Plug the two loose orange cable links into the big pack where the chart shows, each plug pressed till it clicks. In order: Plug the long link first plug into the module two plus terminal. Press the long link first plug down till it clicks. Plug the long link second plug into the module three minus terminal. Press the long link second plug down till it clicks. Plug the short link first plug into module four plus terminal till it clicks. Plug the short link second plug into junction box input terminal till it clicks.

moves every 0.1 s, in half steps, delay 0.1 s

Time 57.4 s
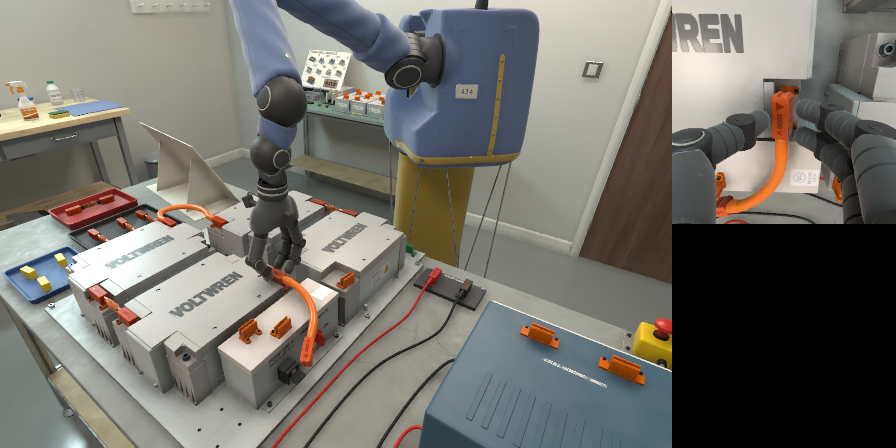C530 R468627422498600501564501577025t500474676i515521678m485522678e450476510

R500486500t500505500i500496500m500495500
Rt500505500i500496500m500495500
R503496504t500505500i500496500m500495500
Rt500505500i500496500m500495500
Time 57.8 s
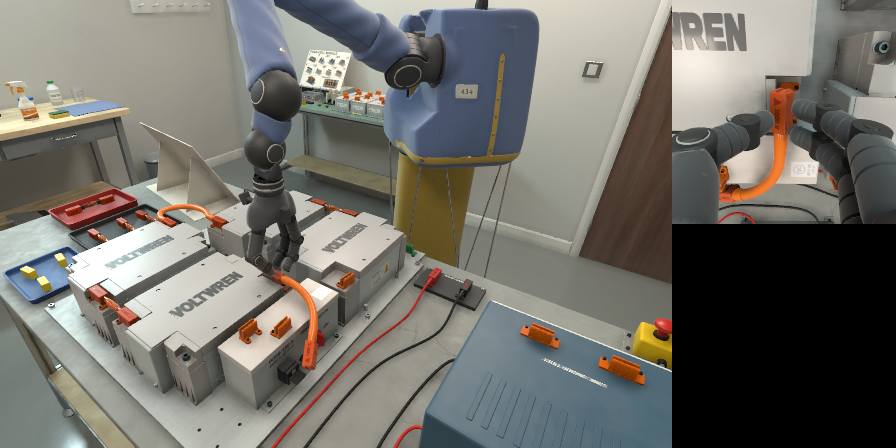C530 R468625421500600500564500577013t500480677i515516678m485516678e449476511

Rt500505500i500496500m500495500
Rt500505500i500496500m500495500
Rt500499500i500495500m500495500
Rt500498500i500495500m500496500
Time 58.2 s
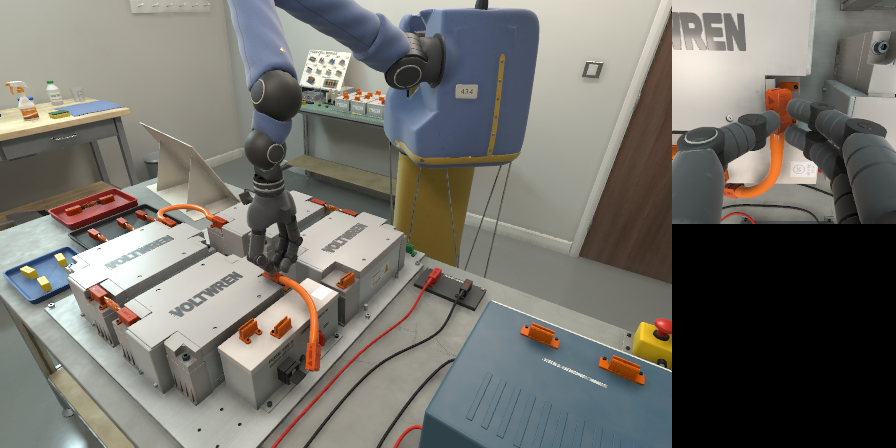C530 R468625421500600500564500577002t500486677i515511678m485510678e449476511

Rt500504498i500498499m500498499
R502502502t500508498i500498499m500497499
R502506502i500499498m500497498
R502508502i500500499m500499499
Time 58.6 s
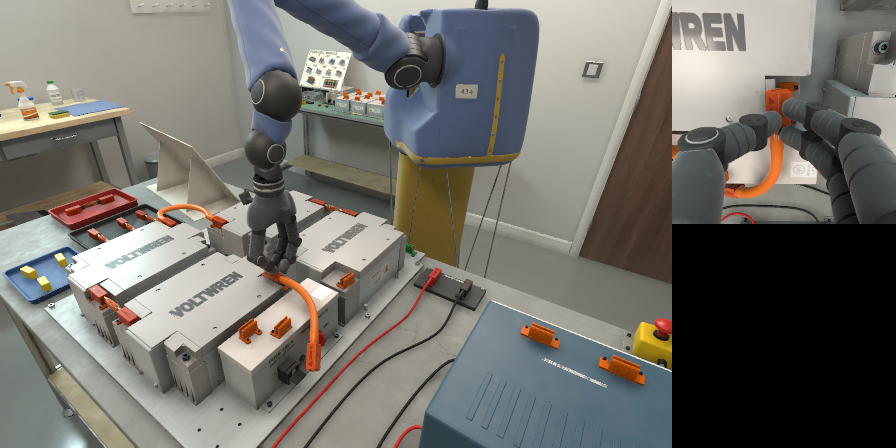C530 R468626421500600500564500577000t500489675i515507677m485506677e449476511

R503510504
R501512504
R501514504
R501516504i500499500
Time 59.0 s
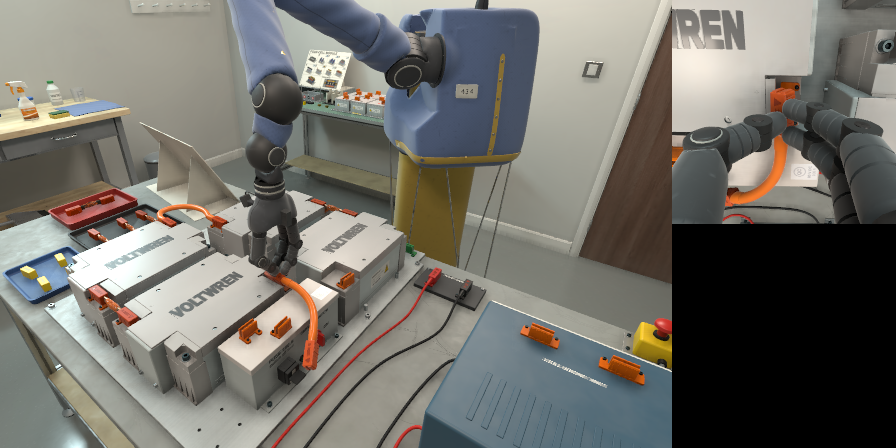C530 R468627421500600500563500577000t500492674i515508676m485510678e449477510

R500518502
R498522502
R498524502
R498526502
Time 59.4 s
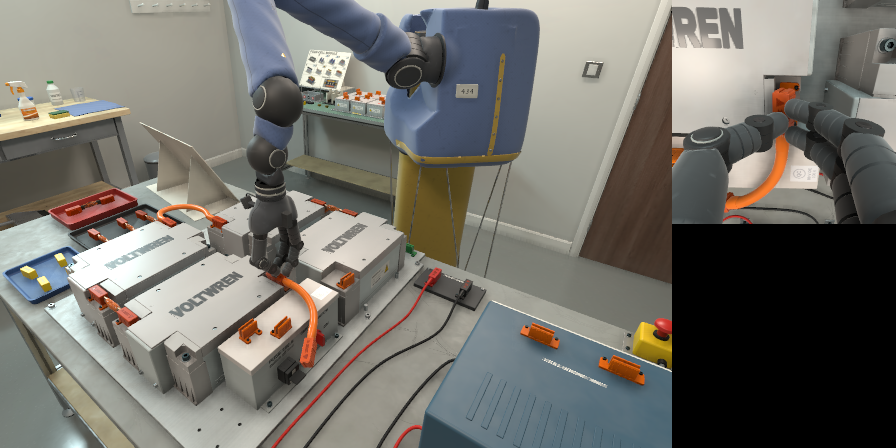C530 R468628421500600500563500577000t500494673i515511678m485513679e449478509

R498520500
R498522500
hold
R500498500
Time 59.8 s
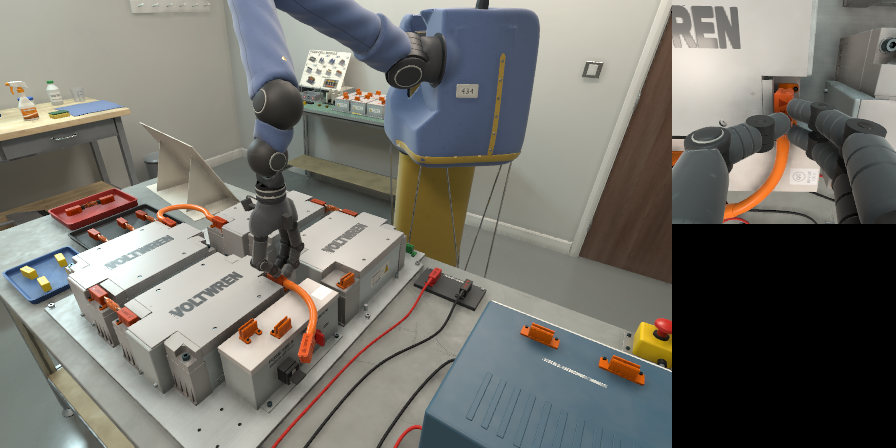C530 R468629421500600500563500577000t500495672i515512678m485515679e449478508

hold
R498502500
Rm500491497
Rt500499500i500494498
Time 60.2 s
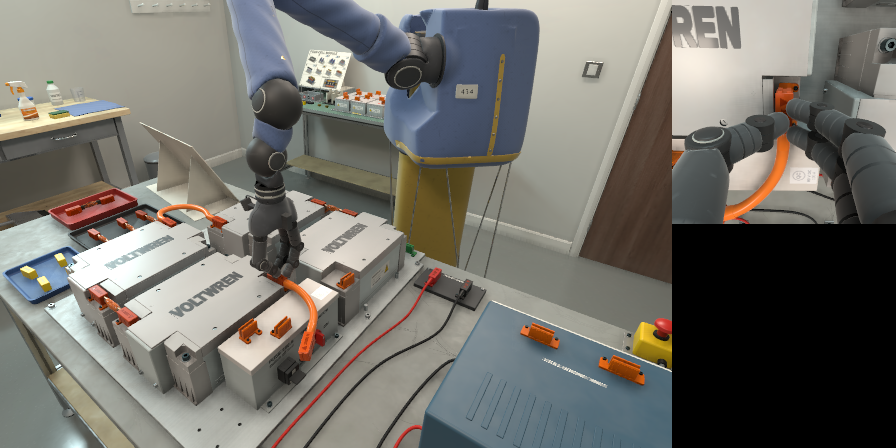C530 R468629421500600501563499577000t500494674i515512678m485513679e449478509

Rm500491497
Rt500501500i500493498
R498496500
R498476500t500493502i500501499m500499499
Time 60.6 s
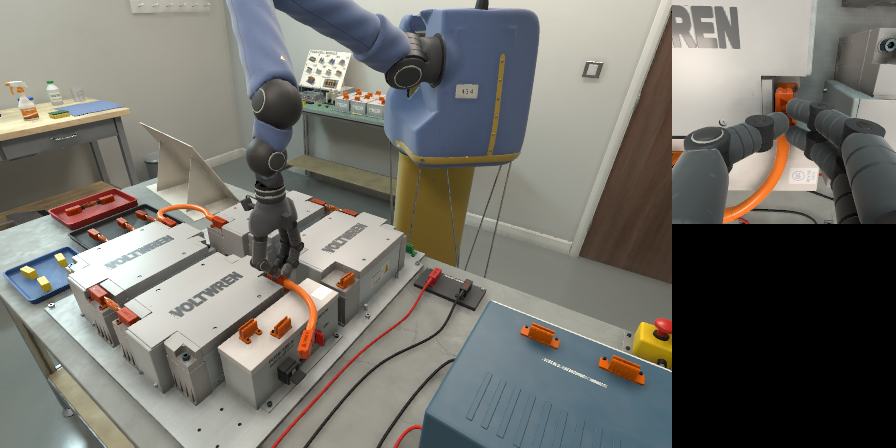C530 R469629421500600501563499577000t500494674i515511678m485512679e449478509

R499456496500496500500t500480503i500514500m500512500
R506442485500476500500t500475502i500521500m500520499
R512448476500454500500t500479501i500520500m500520500
R517468467500440500500i500511500
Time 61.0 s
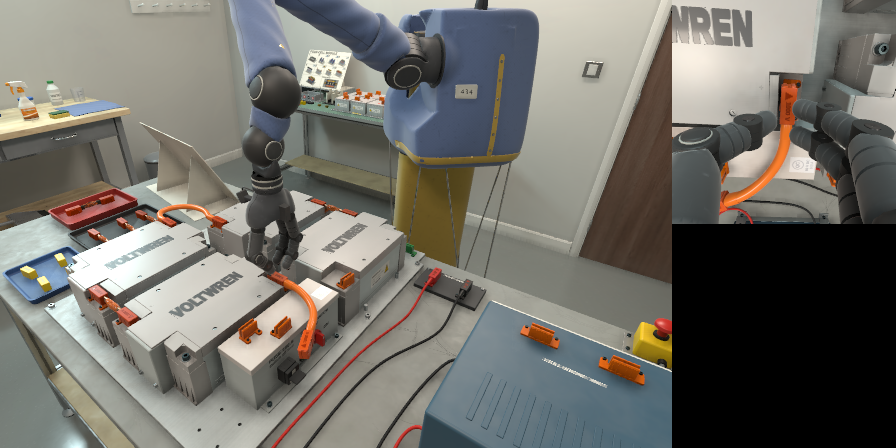C530 R469620419501600501553499585030t500473676i515525678m485525678e453471510

R516490463500436500500
R516500461500434498500t500499500
R514500459500432498500
R516500463500432498500e537500454
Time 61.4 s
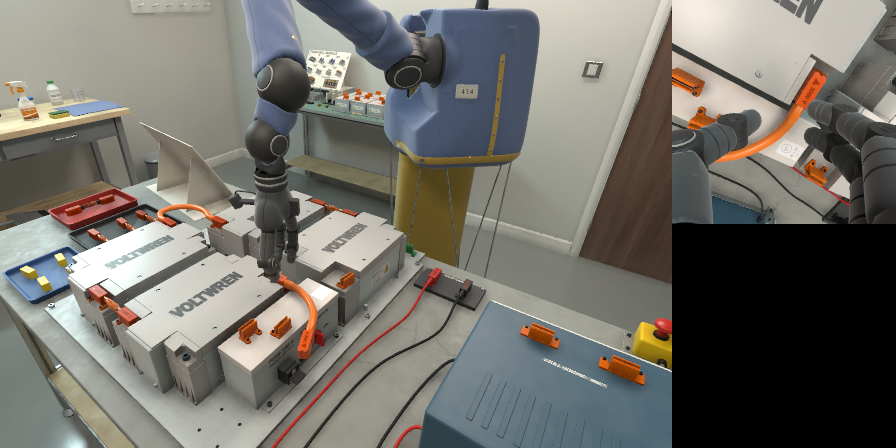C530 R472618410501600502506498600045t500466676i515532678m485533678e464467500

R518498463498432498500e518516463
R518498463497432496500e513522466
R514500463497432496500e510526464
R516500461498432498500e505532465
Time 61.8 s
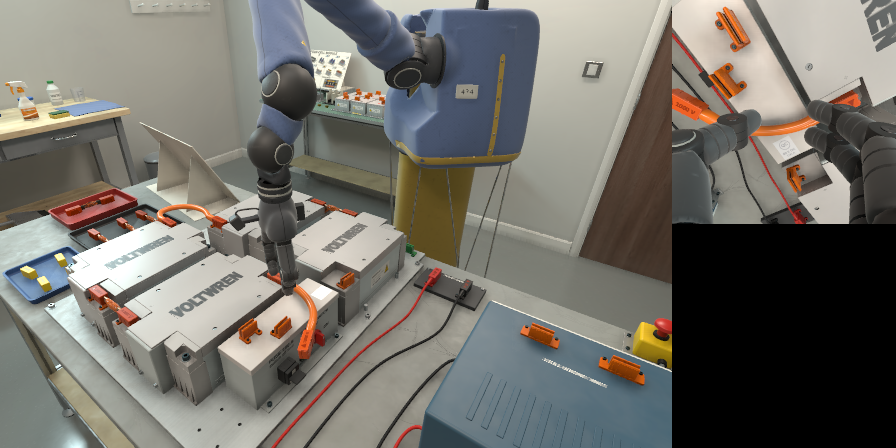C530 R475619401502600502455499589045t500466676i515532678m485533678e468469493

R516500461498434498500e510528464
R516498461498434498500e514528463
R518498463500432498500e520524462
R516500463499432496500e520526460
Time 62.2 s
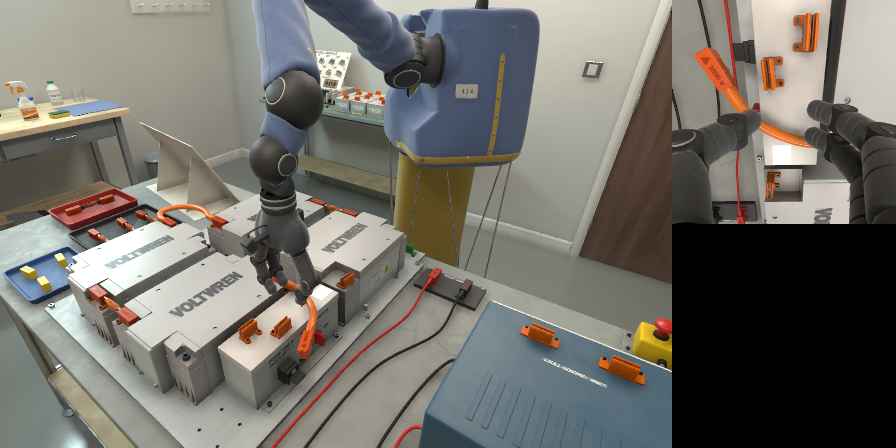C530 R478620392502600502417501556045t500466676i515532678m485533678e471473486

R518498461497432496500e522524462
R516500463497432496500e522526462
R516500463498432498500e526524461
R516500461498432498500e536516460
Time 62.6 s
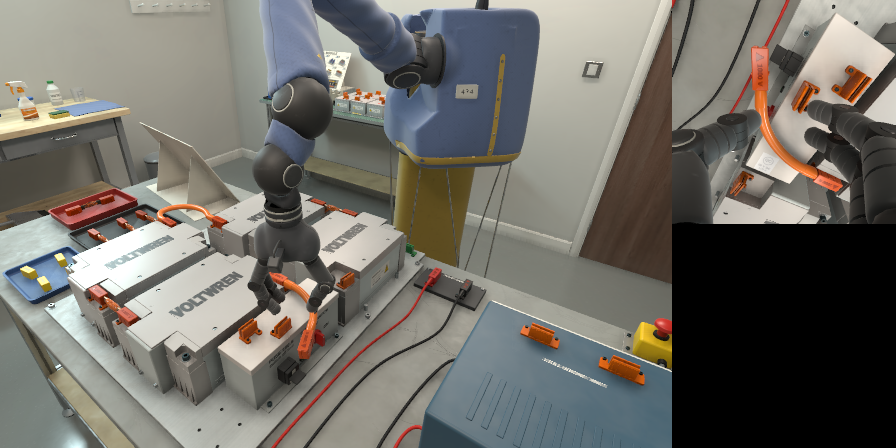C530 R482620383503600503400503507045t500466676i515532678m485533678e477476479

R516498461497432496500
R517498465497438496500
R515498467497442496500
R510498476498456498500
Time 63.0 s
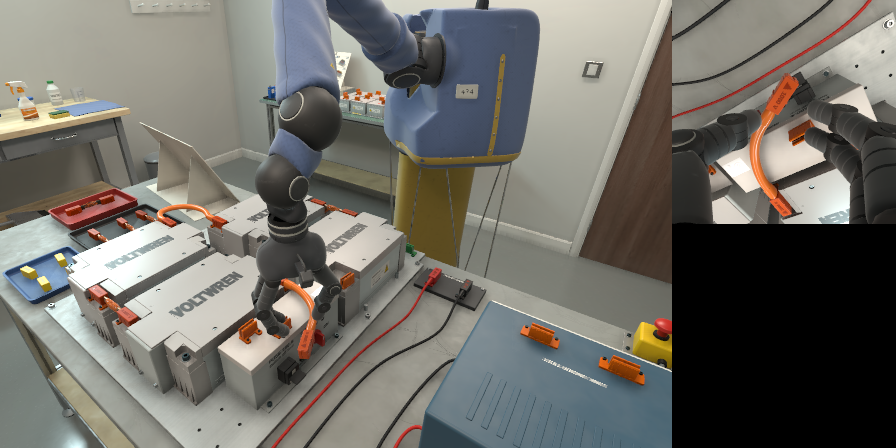C530 R485621374504600504409505458045t500466676i515532678m485533678e487475471

R508496487498472498500
R505496495498486500500
hold
hold
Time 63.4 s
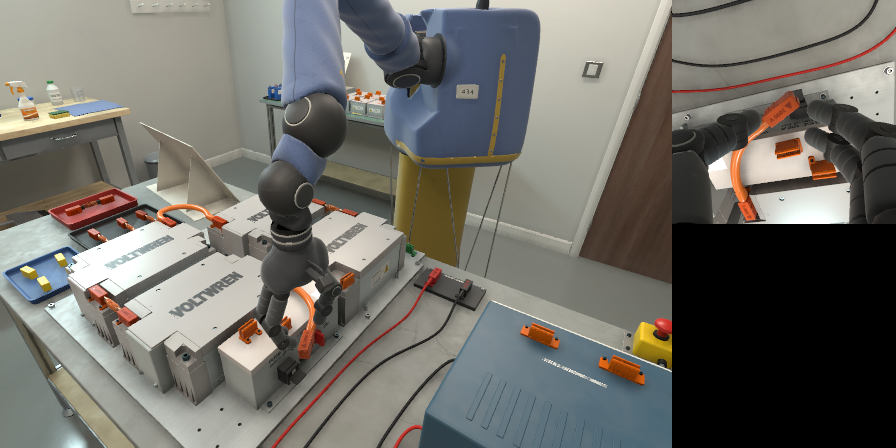C530 R486621371504600504419505442045t500466676i515532678m485533678e491475469

hold
R502512502498500498500
R503526504498502498500
R503536504498502500500
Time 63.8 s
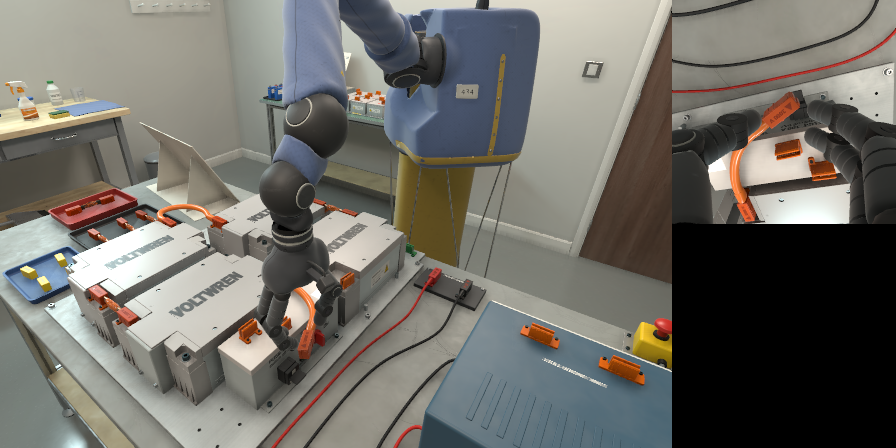C530 R486623371504600503419505442045t500466676i515532678m485533678e490477469

R505534503496502501500
R505526503e486532490
R503516506
R503508504
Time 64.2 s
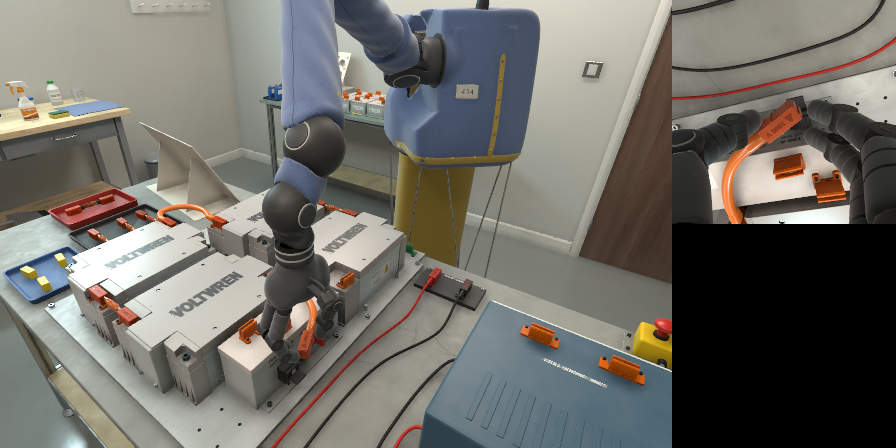C530 R487631371504600502418505443045t500466676i515532678m485533678e488481468

R502500502
hold
Rt500504500i500496500m500496500
Rt500505500i500495500m500495500
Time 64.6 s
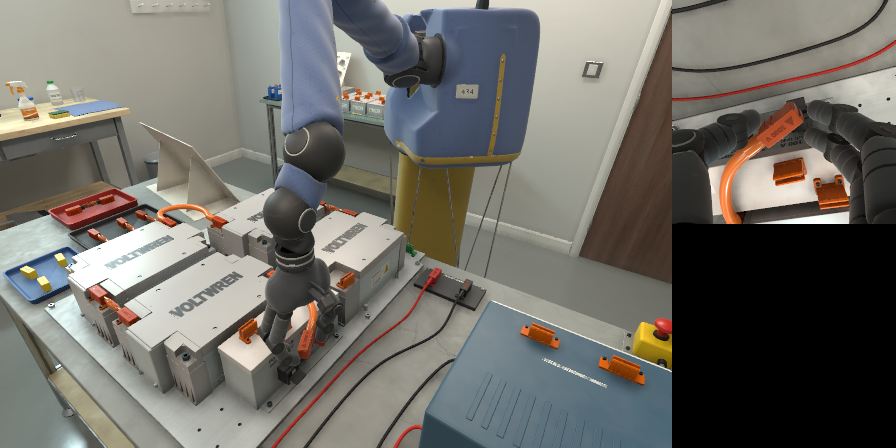C530 R487632371504600502418504443043t500466676i515532678m485532678e487481467

Rt500505500i500495500
Rt500505500i500495500m500495500
Rt500505500i500495500m500495500
Rt500505500i500495500m500495500
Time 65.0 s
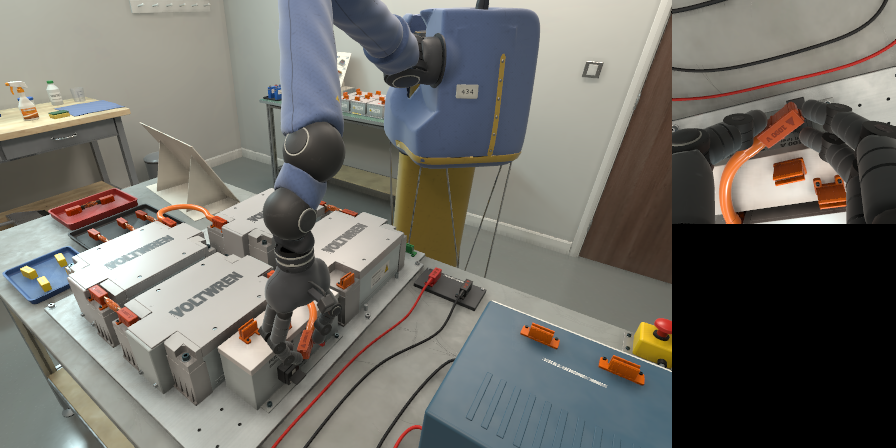C530 R487632371504600502418504443031t500473676i515526678m485526678e487481467

Rt500499500i500499500m500495500
Rm500495500
Rt500499500i500501500m500495500
Rm500495500
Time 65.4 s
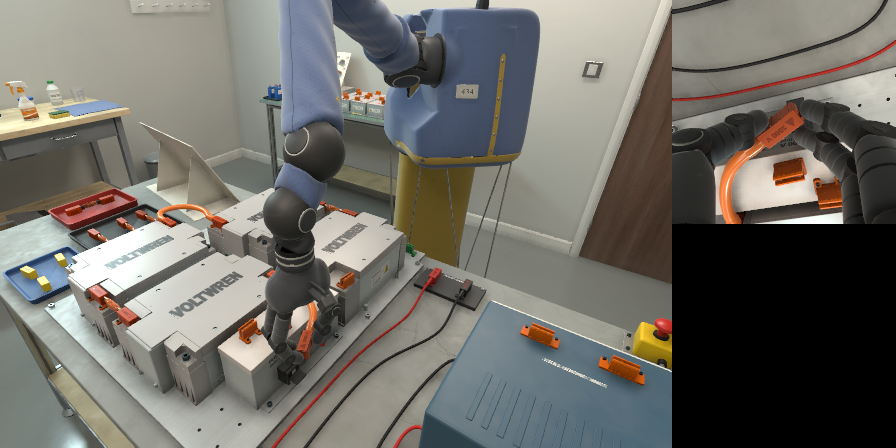C530 R487632371504600502418504443028t500472677i515525678m485520678e487481467

Rm500495500
Rm500495500
Rm500495500
Rm500495500
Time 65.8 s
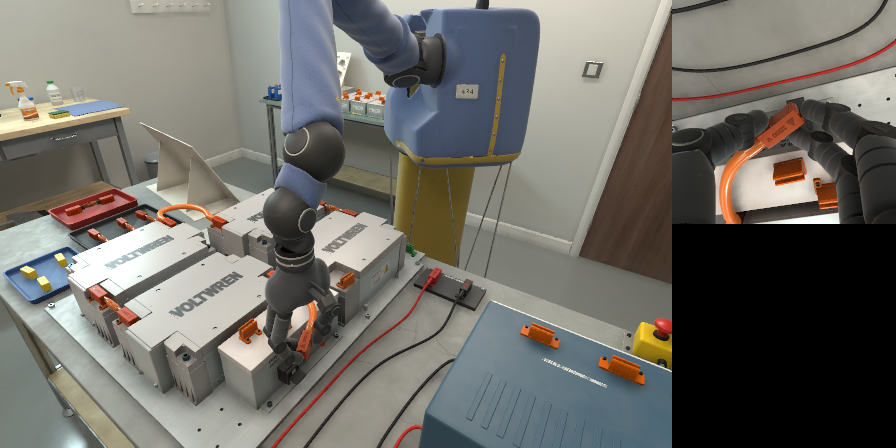C530 R487632371504600502418504443025t500473677i515526678m485515678e487481467

Rm500495500
Rt500505499i500496499m500497499
Rt500515495i500489497m500492496
Rt500522491i500483494m500486493
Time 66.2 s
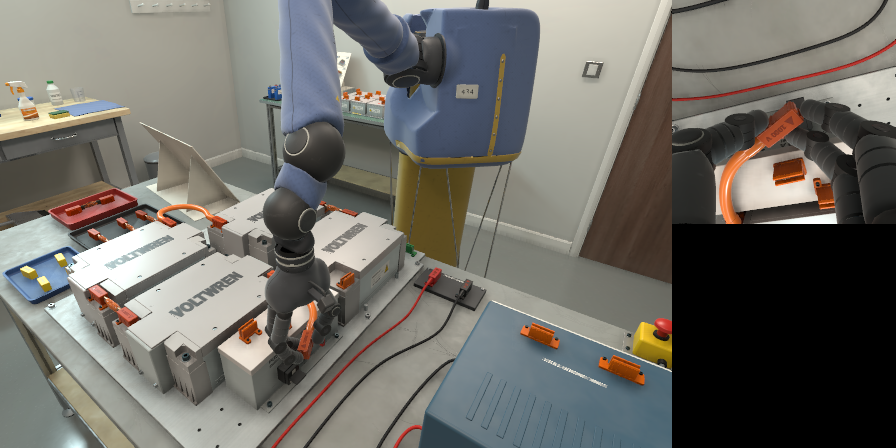C530 R487632371504600502418504443023t500473677i515525678m485512678e487481467

Rt500522491i500483494m500484492
Rt500522491i500483494m500483492
Rt500521492
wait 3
R497476507487502496500
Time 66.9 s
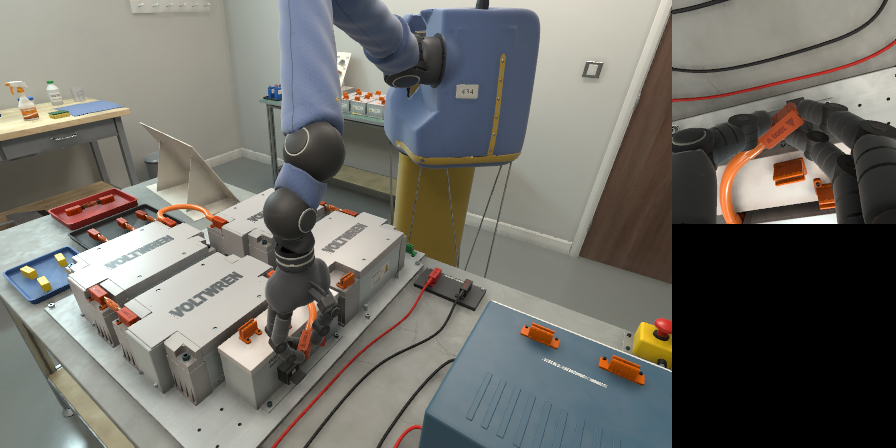C530 R487632371504600502418504443018t500477676i515523677m485511677e487481467

R492456511475506494500
R473458520482512499500
R459472525497518505500
R453488524509520509500
